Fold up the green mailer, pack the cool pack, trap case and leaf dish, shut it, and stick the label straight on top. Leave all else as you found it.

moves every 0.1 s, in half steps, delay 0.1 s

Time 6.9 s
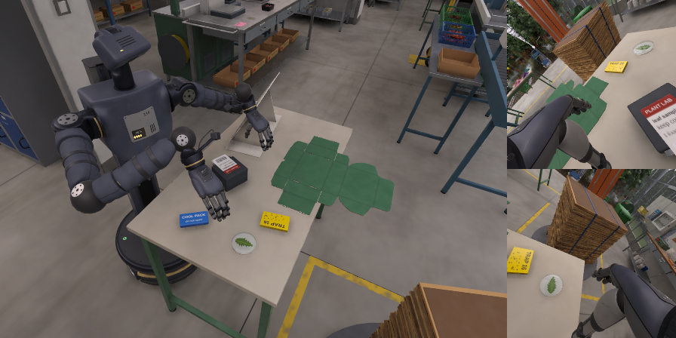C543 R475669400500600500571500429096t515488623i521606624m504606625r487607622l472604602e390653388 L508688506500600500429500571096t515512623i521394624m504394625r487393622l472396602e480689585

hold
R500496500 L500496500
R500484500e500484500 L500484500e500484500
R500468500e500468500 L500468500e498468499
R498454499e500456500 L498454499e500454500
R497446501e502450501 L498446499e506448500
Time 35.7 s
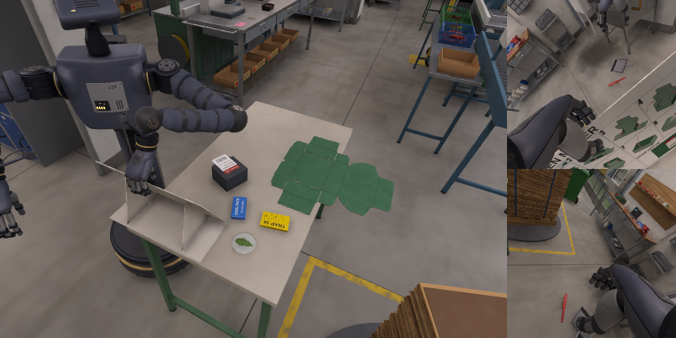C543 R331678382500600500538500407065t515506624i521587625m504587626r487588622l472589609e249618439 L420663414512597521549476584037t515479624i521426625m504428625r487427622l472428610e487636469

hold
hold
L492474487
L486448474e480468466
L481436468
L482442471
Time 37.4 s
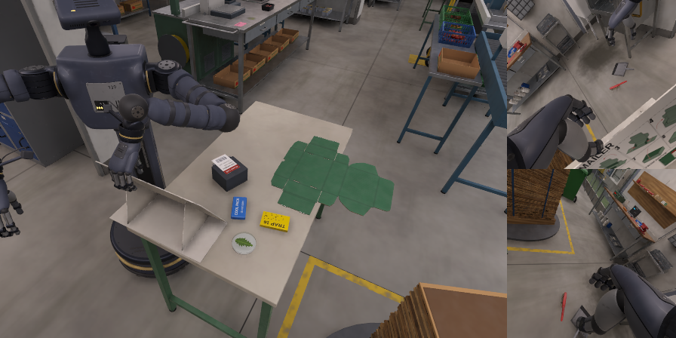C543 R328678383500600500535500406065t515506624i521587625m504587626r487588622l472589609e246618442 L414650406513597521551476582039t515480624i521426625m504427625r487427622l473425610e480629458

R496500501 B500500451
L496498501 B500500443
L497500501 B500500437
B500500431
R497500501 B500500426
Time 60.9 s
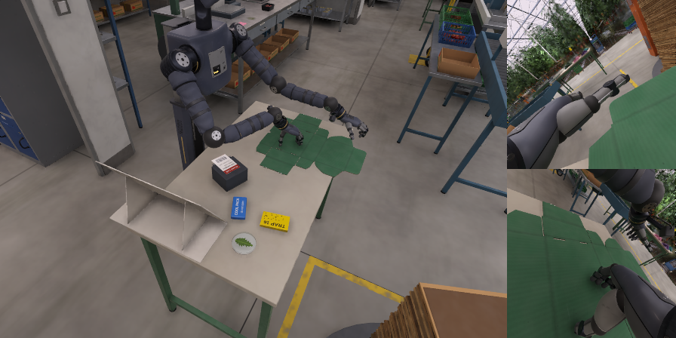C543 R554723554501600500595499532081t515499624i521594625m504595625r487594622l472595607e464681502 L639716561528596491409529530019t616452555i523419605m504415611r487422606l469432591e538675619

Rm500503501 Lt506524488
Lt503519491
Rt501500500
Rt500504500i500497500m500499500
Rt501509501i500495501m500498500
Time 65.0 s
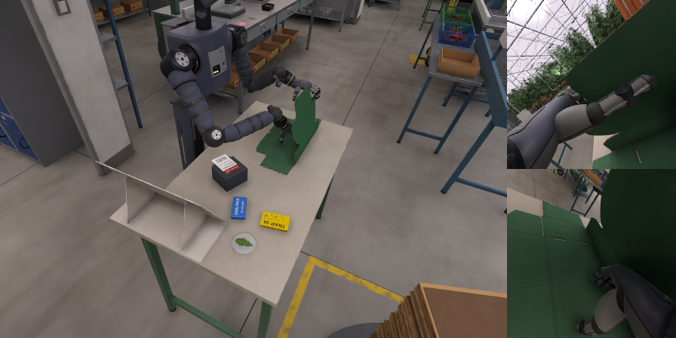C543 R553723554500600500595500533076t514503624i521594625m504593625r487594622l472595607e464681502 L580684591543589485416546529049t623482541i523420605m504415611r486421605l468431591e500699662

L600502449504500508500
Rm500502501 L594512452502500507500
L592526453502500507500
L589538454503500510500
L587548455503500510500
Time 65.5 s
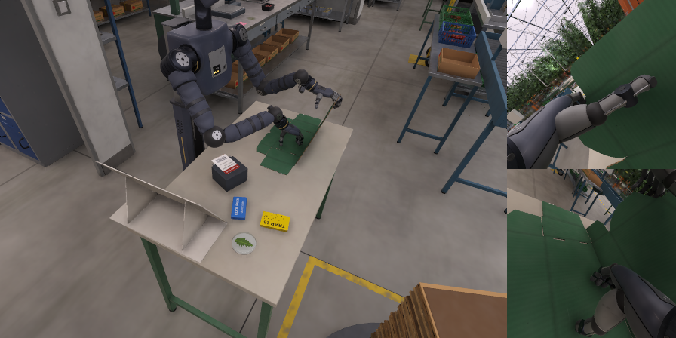C543 R554723554501600500595499533077t515502624i521594625m504592625r487594622l472595607e464681502 L605688578536592488413538530049t623482541i523420605m504415611r486421606l468431591e520693646

L582556458503500510500
L577556461503500510500
L574548464503500510500
L566528474501502509500
L549496498503506510500
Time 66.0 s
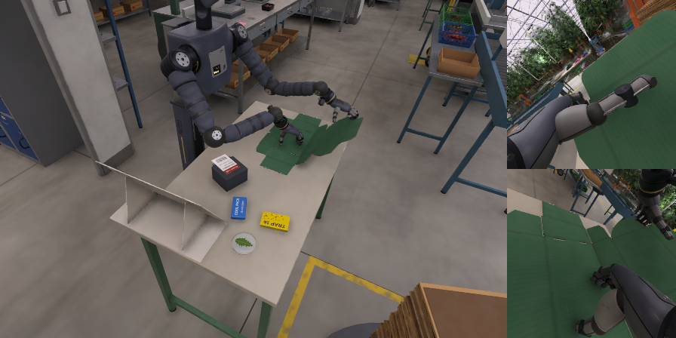C543 R554723554501600500595499533077t515502624i521594625m504592625r487594622l472595607e464681502 L625701568527596491409528531049t623482541i523420605m504415611r487422606l468431591e531685633

L531464527504508508500
L510440552504512508500
L493430565503514510500
L486426571503514510500e522480560
L476440570503510510500e514484560
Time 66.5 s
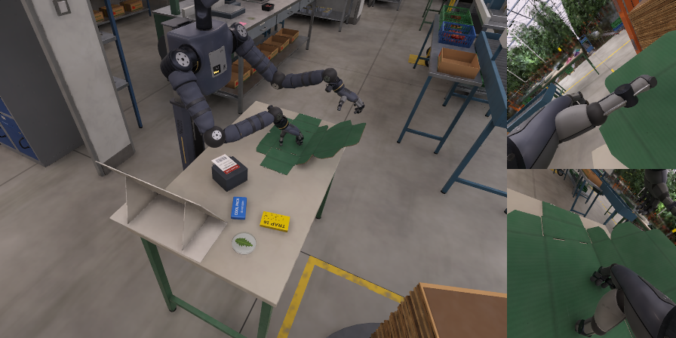C543 R554723554501600500595499533077t515502624i521594625m504592625r487594622l472595607e464681502 L629688579518598492411520541049t623482541i523420605m504415611r487422606l468431591e540677636

L459470564505506510500
L455496550505504510500
L474504527504502508500
hold
hold
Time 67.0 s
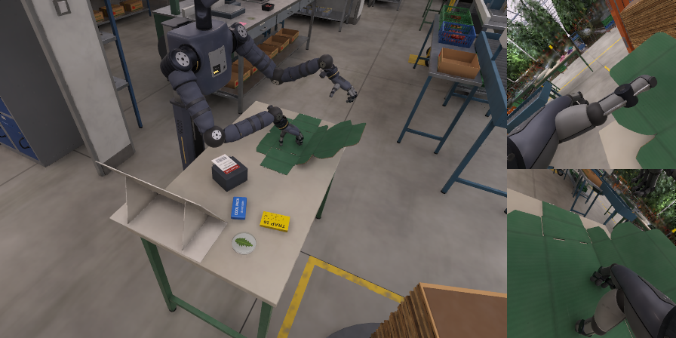C543 R554723554501600500595499533077t515502624i521594625m504592625r487594622l472595607e464680502 L620682592511599494412513545049t623482541i523420605m504415611r487422606l468431591e540677649

hold
hold
Lt500500502i500499501
Lt493511524i499496509m500498503r500499501
Lt474523550i498487518m500492508r500494507l501497505
Lt447528564i498478516m500487511r501484513l502486513
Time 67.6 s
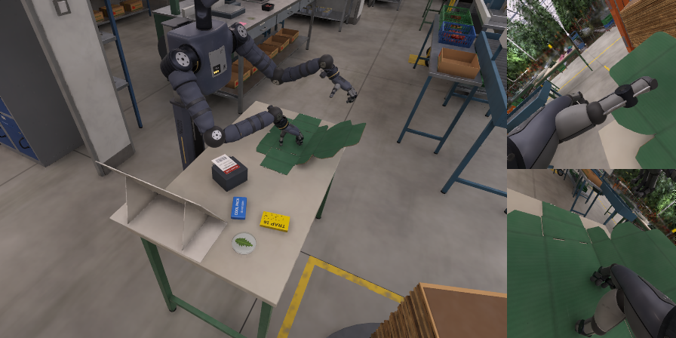C543 R554723554501600500595499533077t515502624i521594625m504592625r487594622l472595607e464680502 L620682592511599495412512545053t622485548i523418608m504415612r487421606l468431591e540677649

Lt420520555i499484509m500486509r501479513l502470511
Lt424508532i499494502m500487506r501482508l502470504
Li500497500l502481498
Lr500495501
Lt488500500r500497500
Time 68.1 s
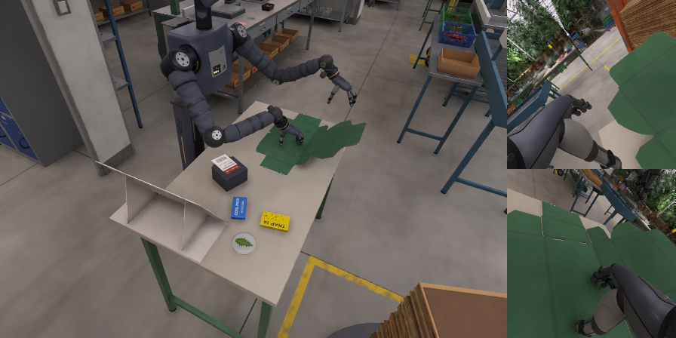C543 R554723554501600500595499533077t515502624i521594625m504592625r487594622l472595607e464680502 L620682592511599495412512545096t527513623i521396625m504395625r487396622l471397603e540677649

hold
L500502500t495497501i500501500m500501500r500501500
Rt500497500i500501500m500503500r500502500l500502499 L481506513499504497500t498485502i500509501m500509500r500509500l500507504
Rt500493500i500505500m500507500r500505500l500505498 L449510531496510494500t500483501i500511500m500512500r500512500l500509505
Rt500489499i500508500m500511500r500509500l500507496 L423512546492514491500t500487500i500509499m500512500r500511500
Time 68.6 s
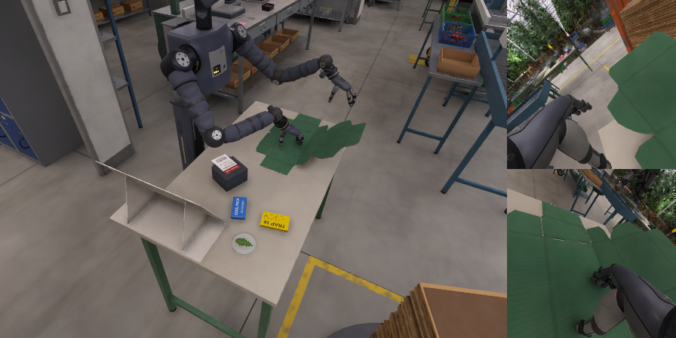C543 R554723554501600500595499533077t515501624i521594625m504592625r487595622l472595607e464680502 L619682593511599494412513546095t515508624i521400626m504396625r487396622l472397603e539678650

Rt500488499i500508500m500511501r500508500l500507496 L412512553493516489500t500490499i500509499m500512500r500512500l501509504
Rt500490499m500510501 L407516551491518489500t500494500i500505500m500512500r500512500l501511503
Rt500494499m500511501 L403520543491518489500t500494500i500506500m500505500r500505500l501510502
Rm499511500l499504498 L402526532491518489500i500505500m500505500r500504500l500505500
Rm499512500 L401528524489518488500t500491500i500505500m500501500e383526558
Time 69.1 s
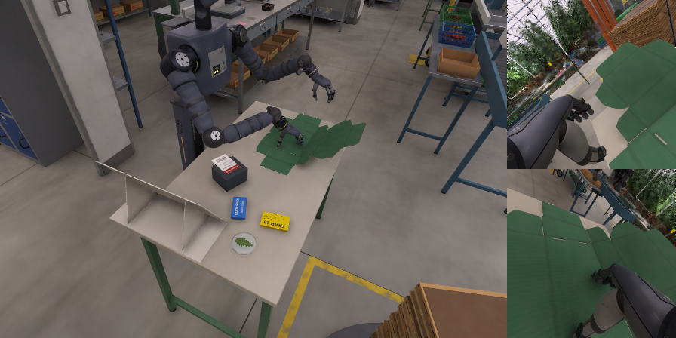C543 R553723554502600500595498532096t515488623i521602625m504599625r487604622l473599605e463681502 L596686605520597485422526557061t515490624i521413625m504415625r488415622l473414609e518687672

Rt501500500m499511500 L399532510487516487500t500500501i500501500
Rt501501500 L399534498486514487500t500501500i500501500m500501500
R505496497498498506500t501502500 L400536489486514487500
R513468494498496506500 L401536488486516487500
R539450486497488508500t500502501m500499500 L403538486486516487500t500501500
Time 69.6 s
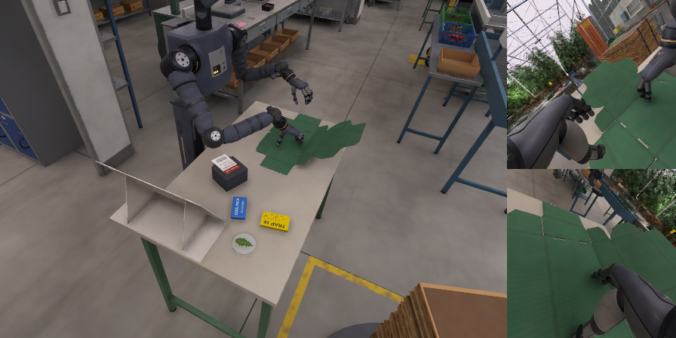C543 R553723554501600500594499533096t515488623i521602625m504610625r487604622l472603603e463681502 L569694607530591470435542563056t515488624i521418625m504417625r488417622l473415609e484692684

R563450475497478508500m501494500 L400538483486514487500
R578458469497472509500m501494500 L403538476487514487500
R585462468496472507500m500496500 L410542465489512490500
R572476474496476505500m500498500 L424546451492510493500e448484497
R549498481497482503500 L435550438493508496500e461506472
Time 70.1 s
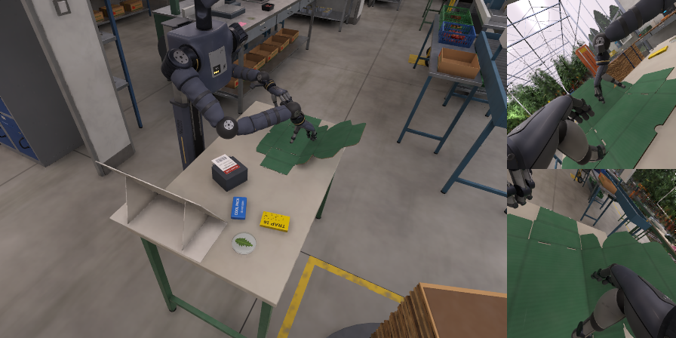C543 R570711547495600497586506551096t515489624i521602625m504605625r487604622l472603603e480667504 L543703601535582455449557565056t515489624i521418625m504417625r488417622l473415609e457683692

R525518487499490502500 L453554438496506499500
R508528494 L478562452498504499500
R501526498 L504548470
L523524481
R502504501 L533504484
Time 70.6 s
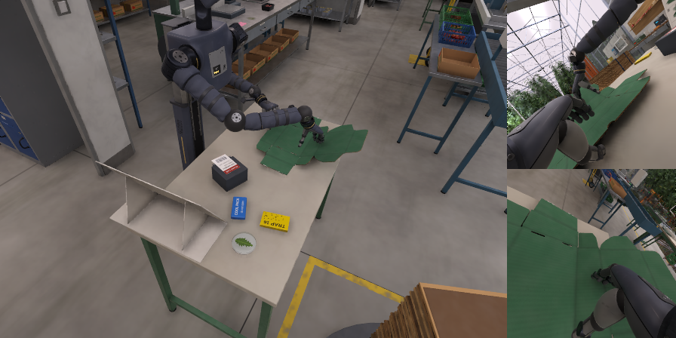C543 R576715544493600496581508558096t515489624i521602625m504605625r487605622l472603603e486664509 L534717587535580451454560565056t515489624i521418625m504417625r488417622l473415609e453687685

R500500500 L533500484
R490490505497500503500 L523498487
R476474515494496506500
R456476531490492511500 L502500501
R433496547485490518500e498498493
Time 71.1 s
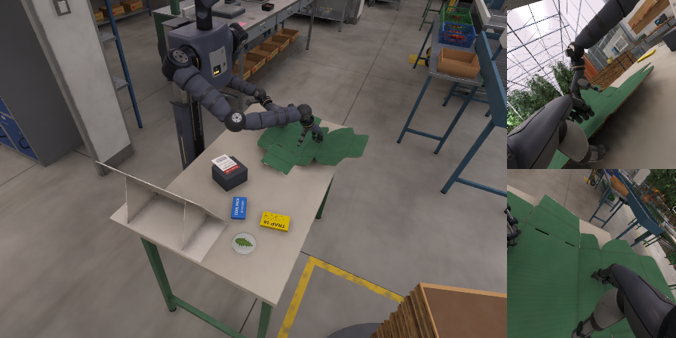C543 R574713546491599493580511559096t515489624i521602625m504605625r487605622l472603603e485663508 L540718584535580451454560565056t515489624i521418625m504417625r488417622l473415609e458691681

R441522543489492515500e496506501
R468538521496496507500
R487538506502498501500
R496526501
R500514500503500497500
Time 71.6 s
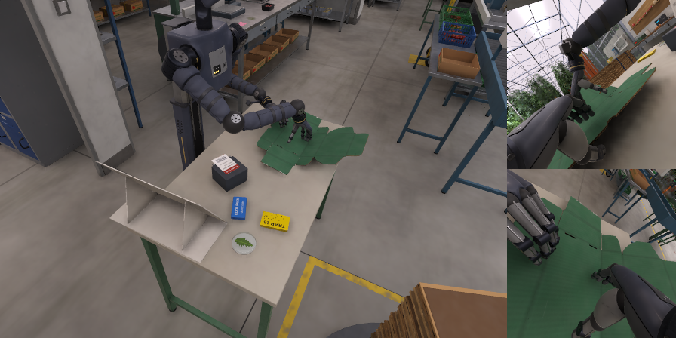C543 R563718554483598486575522562096t515489624i521602625m504605625r487605622l472603603e484666508 L540718584535580451454560565056t515489624i521418625m504417625r488417622l473415609e458691681

R500512500504500495500i500502499
R497518497506500494500i500503499
R496526494510500489500m500502500
R494532494511500487500i500505498
R494536494513500487500m499504501 Lt500499500
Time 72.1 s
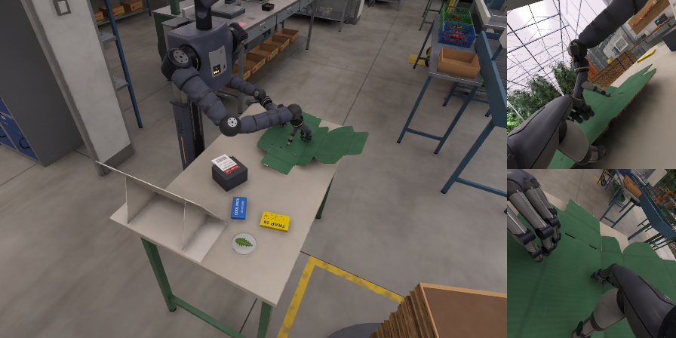C543 R563720554491599492577512563096t515489624i521602625m504602625r487605622l472603603e479669506 L540718584535580451454560565057t515489624i521418625m504417625r488417622l473415609e458691681

R496536494509500492500i500504499m499504501
R497530497503500499500m499505501
Ri500505498m499506501 Lt499497500
Rt500501500i501500500
Ri500498501m499508501 L504500499t499498500i500501500m500501500r500501500l500502500
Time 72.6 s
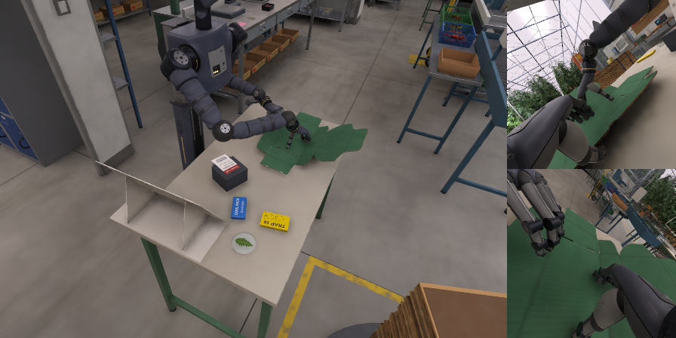C543 R563723554501600500577500564096t515488623i521607624m504601625r487605622l472603603e474674504 L540718584535580451454561565058t516490624i521418625m504417625r488417622l473415609e458691681

L504494501500500500500t499500500i500505500m500505500r500505500l500506500
Rm499509501 L505484504496500499500l500506500
L508474503498500499500i500505500m500505500r500505500l500505500
Rt499501501m500509500 L511470499503500503500t500497500i500501500m499500500r500506500l500504500
L520468492512502508500t500484499i500505499m500502499
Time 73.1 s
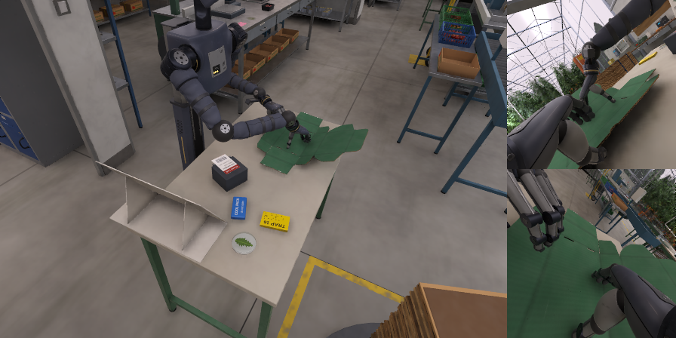C543 R563723553501600500577499563096t515489623i521604625m503603626r487605622l472603603e474674503 L540715584536579450454562564055t516493624i521423625m504422625r488422622l472422609e458691682

Rm501507499 L531470483519502513500t501466495i500513498m500506498
L546472476519500513500t503452487i499521495m500511497e555542438
Rm502504499 L558478471513498511500t503458486i499518496e577536448
L563490469506500506500t499510502i500490503m500497502r500499500l500499500e575526458
Rm502502500 L563504469t496525506i501483504
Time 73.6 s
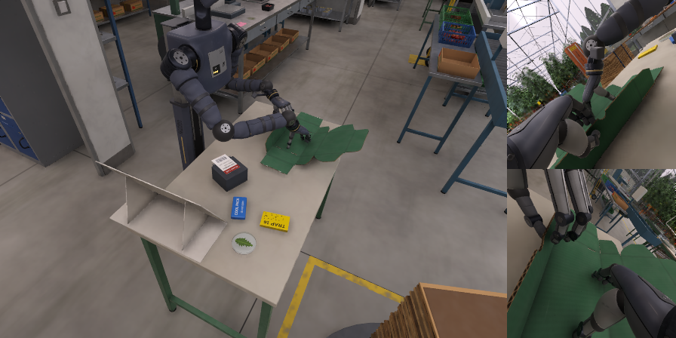C543 R563723554500600499577500563096t514490624i521604625m503608625r487605622l472603603e474674504 L550708580528588461449548571008t518459619i520440622m504433623r488426622l472424609e471700667

Rm502500501 L559516469499500497500t496527504i501484502
Rm502496502 L553526476t496516501i501495500
Rt501499499m503494502 L537526485t496508500
Rm503493502 L519518494t495502500i500502500
Rm503492502 L499500502t495498500
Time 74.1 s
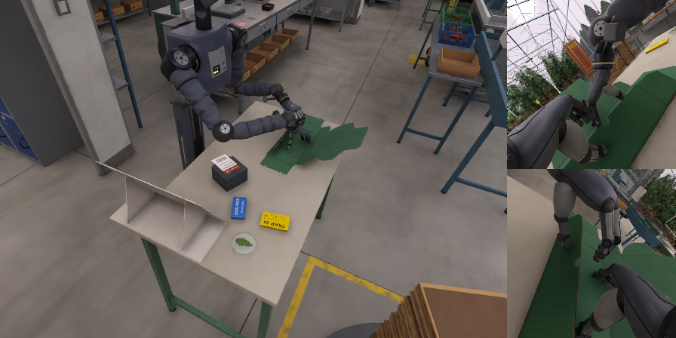C543 R563724553501600500578499563096t515490624i521605625m503612624r487605622l472603603e474674504 L561710574528587460449549571050t517491625i521424625m504426625r488425622l472423609e480702662

Rm503491503 L481480513t495496500
Ri500499500m503489503 L471466518t495493500
Rt500502500m503488503 L468462519t497491499
Rm503487503 L470458515t499491499
Rt500504501m503487503 L470452513t500492499
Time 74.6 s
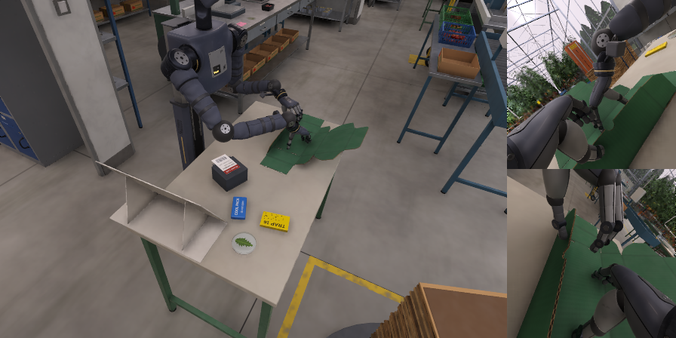C543 R563723553501600500578499563096t515490623i521603625m503610624r487605622l472603603e473674504 L556704577529587460449549571046t512487625i521426625m504426625r488425622l472423609e476701664

Rt500504501i500501500m503486503 L485458526505500504500t501494499
Rm503485502 L509472547513500511500t502498500e538494524
Rm502484502 L532490568520502515500t502500500e562488536
Rm502484502 L547506579523502518500t502501501
L537520584523500518500
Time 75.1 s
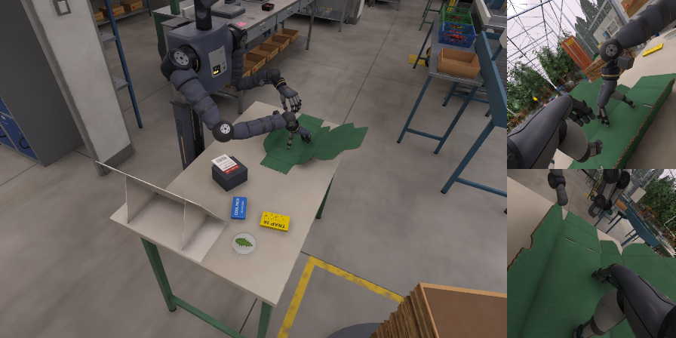C543 R563723554501600500577499563096t515492623i521605625m505607625r487605622l472603603e474674504 L555695587523592467447540575039t514480624i521426625m504426625r488425622l472423609e482699669

Rm502486502 L511528586522502516500
Rm501488502 L482534578519504513500
L462534567514506509500e453474552
Rm501491502 L466526545509504505500
Rm501492502 L483512520
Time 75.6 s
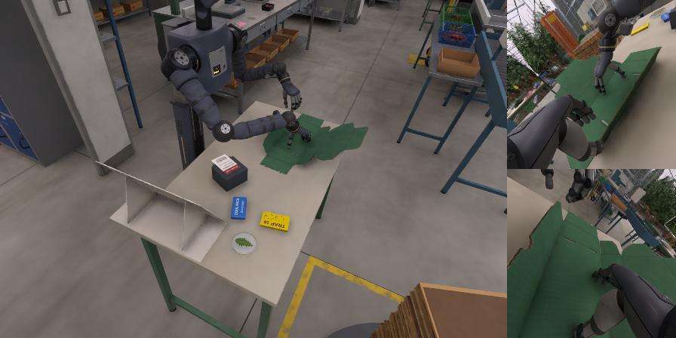C543 R563723554502600500577499563094t515494624i521604625m505601625r487605622l472603603e473674504 L555703610510598484445519582039t515480625i521426625m504426625r488425622l472423609e484692685

Rt500498500
Rt500496500m501493503
Rt500496500
Rt500497499m500494502
Rt500499500m500495502 L507506498496500499500t500505500i500495500m500495500r500495500l500496500
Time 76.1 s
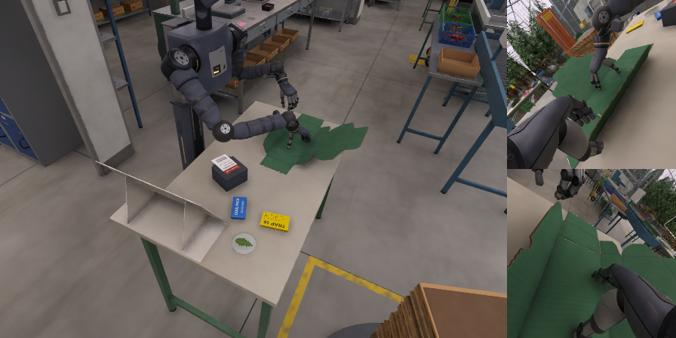C543 R563723554502600500577498563096t515490624i521604625m505601626r487605622l472603603e473674504 L553704612510598486446517582039t515480625i521426625m504426625r488425622l472423609e480691686

L523526493486500491500t500513500i500487500m500487500r500487500l500487500
Rm500496501 L538546488477498486500t500515500i500486500m500486500r500486500l500486499
L545554486472498482500l500491499
Rm500497501 L548548484473498480500
L549526479478498484500
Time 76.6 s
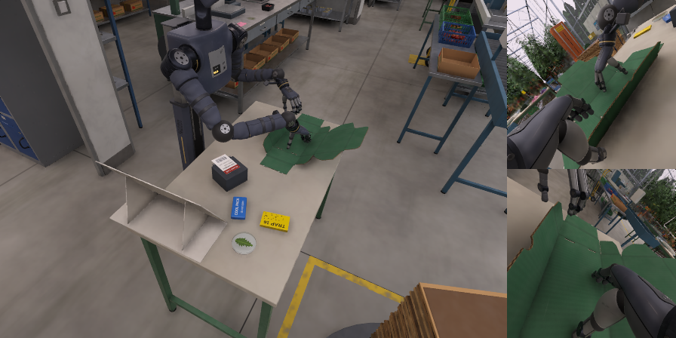C543 R563723554502600500577498564096t515489623i521604625m504602626r487605622l472603603e473674504 L559711609518594472448534578067t515494625i521412625m504412625r488411622l472409608e475692684

L551498469485500489500
Rm501498501 L545480460490506492500e545516473
L537476453495510496500e553512474
L523480444501512503500t500498500e560510474
Rm500499502 L509488436510514508500t501497500e561508470
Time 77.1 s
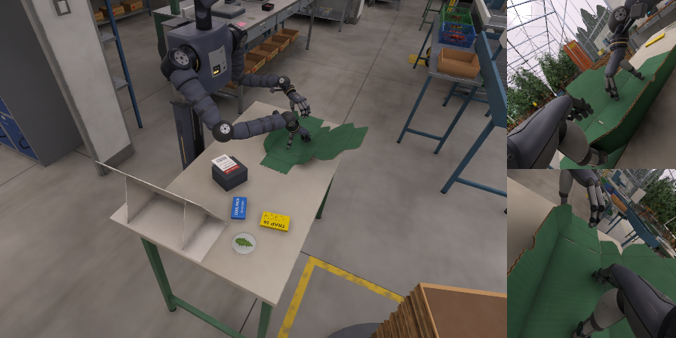C543 R563723554502600500577498564096t515489623i521604625m504602625r487605622l472603603e473674503 L571711600526587459454549574072t514498624i521411625m504411625r488411622l472408608e483695678

L495496433520514511500t502496500e559508463
L483504437525512513500
Rm500500501 L472512446527510513500t502497500
L466518457529510514500t502497500
Rm500500501 L462522468525510513500
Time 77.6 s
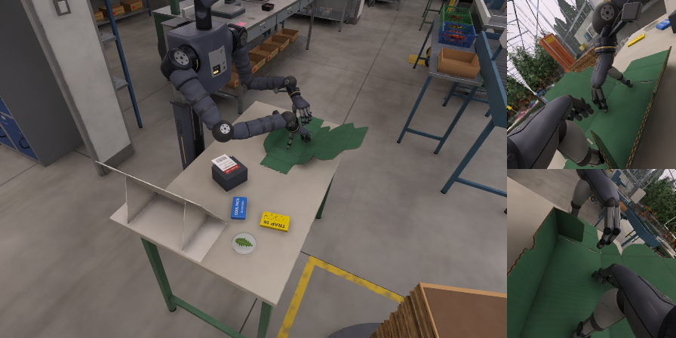C543 R563723554502600500577498564096t515489623i521604625m504603626r487605622l472603603e473674503 L568711585513595473460530586070t514496624i521411625m504411625r488411622l472408608e498697669

Rm500501501 L465520478520510509500
L480514489511506506500t502499500
L500502500501500503500t503500500
L526488511487490496500
Rm500501501 L545476522476484490500t502501500
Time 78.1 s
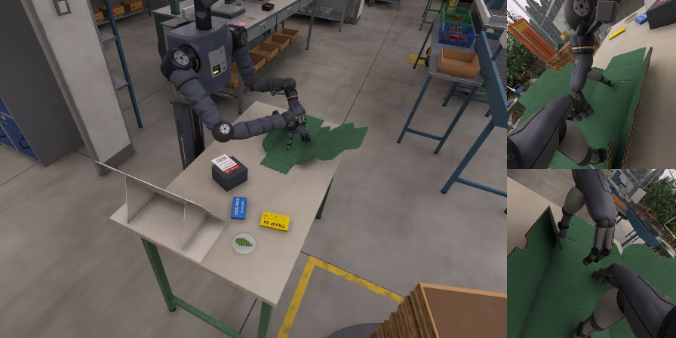C543 R563723553502600500577498564096t515489623i521604625m504603625r487605622l472603603e473674503 L561714581505599487464514592067t515494624i521411625m504411625r488411622l472408608e502697665

L549474536471482486500
Rm500502501 L550478546471480486500t500502500e456504523
L548484558473478487500t499502500
L547488562480476491500
L543488553494476504500
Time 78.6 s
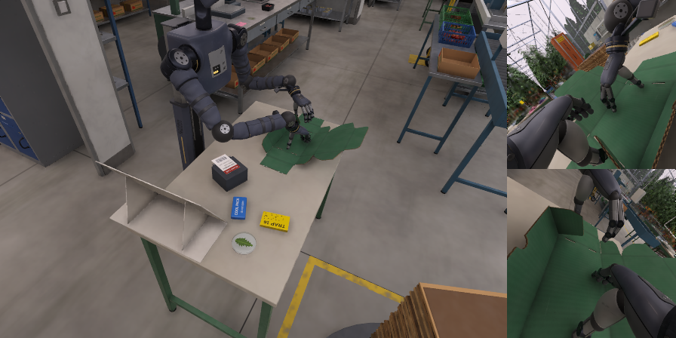C543 R563723553502600500577499564096t515489624i521604625m504604625r487605622l472603603e473674503 L573708590520592465452540578069t516495624i521411625m504411625r488410622l472408608e493698671

L542486538506476519500t499500500
Rm500502501 L545482530512476527500
L546482526513476530500
Rm500503501 L554486516514476528500
L563492500511476525500
